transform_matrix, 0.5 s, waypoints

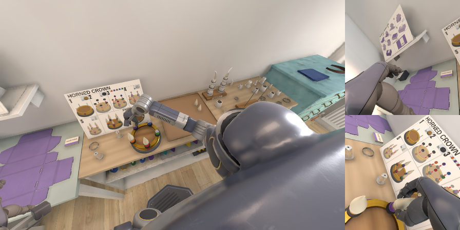R 549 -92 118, 0 1 -100, 90 44 0, 20, tips 13 29 124, 24 64 125, 7 63 126, -10 43 56, -22 41 51. L 400 329 264, 54 17 -83, -79 -24 -56, 96, tips 15 12 123, 21 -106 124, 4 -106 125, -13 -107 122, -28 -104 102. Base. Head -37 52. Camera 94 -46 697, 50 -37 -79, -60 -80 0
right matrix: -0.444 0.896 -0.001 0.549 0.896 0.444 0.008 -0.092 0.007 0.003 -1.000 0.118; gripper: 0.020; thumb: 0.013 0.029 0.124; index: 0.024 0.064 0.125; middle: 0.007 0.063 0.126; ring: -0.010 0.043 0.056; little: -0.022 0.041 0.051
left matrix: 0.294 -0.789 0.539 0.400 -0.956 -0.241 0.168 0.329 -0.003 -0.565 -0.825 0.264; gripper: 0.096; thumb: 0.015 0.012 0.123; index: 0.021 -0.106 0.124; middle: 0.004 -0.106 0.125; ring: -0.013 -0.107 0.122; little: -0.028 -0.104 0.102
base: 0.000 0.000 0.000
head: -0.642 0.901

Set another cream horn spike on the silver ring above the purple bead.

right matrix: 0.473 0.881 0.001 0.549 0.881 -0.473 0.001 -0.092 0.001 0.000 -1.000 0.117; gripper: 0.005; thumb: 0.017 0.042 0.121; index: 0.023 0.056 0.123; middle: 0.006 0.058 0.124; little: -0.021 0.041 0.051
